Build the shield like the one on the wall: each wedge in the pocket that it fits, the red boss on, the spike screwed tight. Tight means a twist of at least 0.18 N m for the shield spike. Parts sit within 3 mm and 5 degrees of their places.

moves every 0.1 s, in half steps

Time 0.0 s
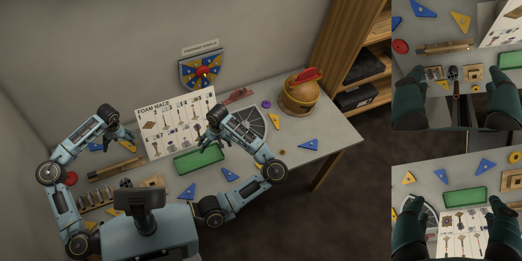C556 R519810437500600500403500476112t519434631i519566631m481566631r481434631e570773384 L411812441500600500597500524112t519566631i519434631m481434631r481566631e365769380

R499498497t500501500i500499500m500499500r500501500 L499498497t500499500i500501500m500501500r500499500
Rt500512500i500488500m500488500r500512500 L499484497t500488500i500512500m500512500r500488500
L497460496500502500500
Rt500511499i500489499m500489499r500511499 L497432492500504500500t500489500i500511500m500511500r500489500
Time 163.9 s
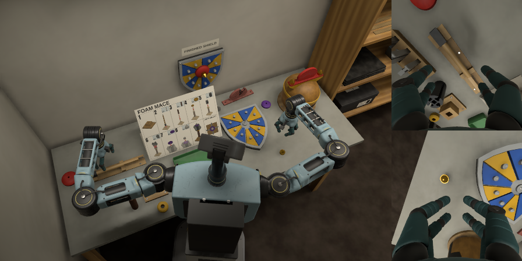C556 R612845480500600500420500560022t519481631i519519631m481519631r481481631e638784408 L388845440500600500526501596086t519551631i519449631m481449631r481551631e395792364

R530500488500504500500 L456500490500348500500e501498498
R517500493 L458498491499348502500e499498502
L456498490499348502500e500498500
L458500491499348502500e499498502
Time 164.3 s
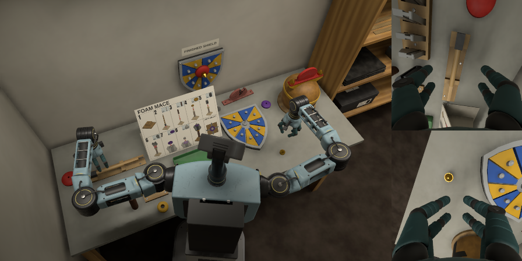C556 R616845479500600500421500562022t519481631i519519631m481519631r481481631e639784406 L381845438500600499447501585086t519551631i519449631m481449631r481551631e395792364

L458500491500348500500e499500502
L458500491500348500500e499500502
L458500491500348500500e500500500
L457500488499346502500e499500502
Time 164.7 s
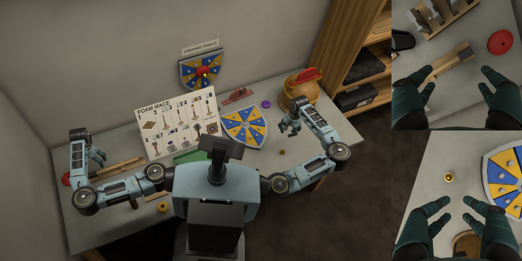C556 R616845479500600500421500562022t519481631i519519631m481519631r481481631e639784406 L373846437501600499400501508086t519551631i519449631m481449631r481551631e395792364

L457502488499346502500e499500502
L456502490499348502500e499500502
L458502491500348500500e498498508
L456502490500348500500e497500505
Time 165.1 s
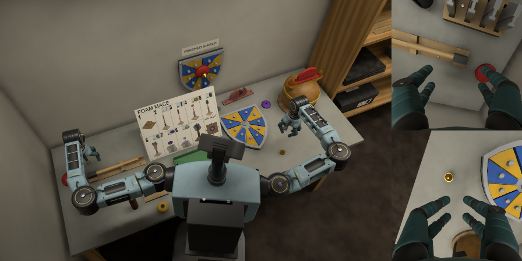C556 R616846479500600500421500562022t519481631i519519631m481519631r481481631e639784406 L366846435501600499427500432086t519551631i519449631m481449631r481551631e394792364

L452502490500348500500e497496510
L431506486502364501500e496498513
L397516479500394500500e490502529
L373530474499430502500e488506543
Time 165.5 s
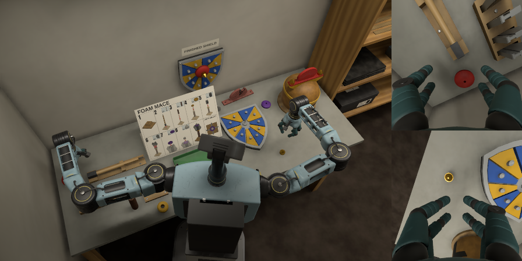C556 R616845479500600500421500562022t519481631i519519631m481519631r481481631e639785406 L354848433502600500489501401086t519551631i519449631m481449631r481551631e394791367

L367546471499462502500e486506556
L390562475e484508555
L426574482e491510545
L461574490e496510531
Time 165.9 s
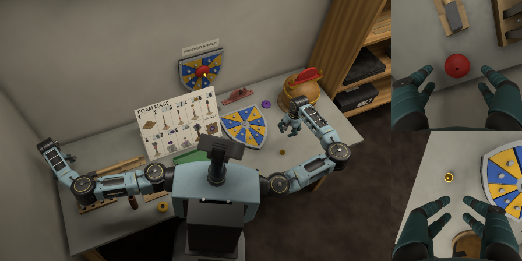C556 R615845479500600500421500562022t519481631i519519631m481519631r481481631e639784406 L338858430502600500501500400086t519551631i519449631m481449631r481551631e391793375

L485564495e498510519
L495550496
L499534497
L501520498
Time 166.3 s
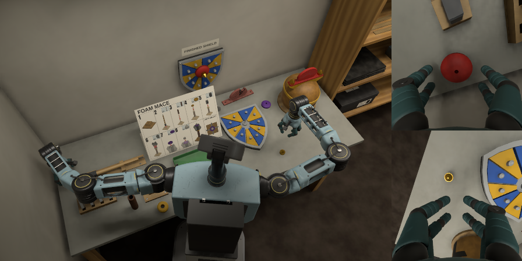C556 R616845479500600500421500562022t519481631i519519631m481519631r481481631e639785406 L337866429501600500500500400086t519551631i519449631m481449631r481551631e391794378

L501510498
hold
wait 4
L504498497
hold
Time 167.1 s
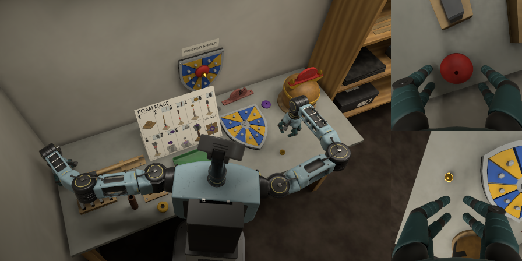C556 R616845479500600500421500562022t519481631i519519631m481519631r481481631e639785406 L337867429501600500500500400086t519551631i519449631m481449631r481551631e391794378

hold
hold
L500512500
L500526500
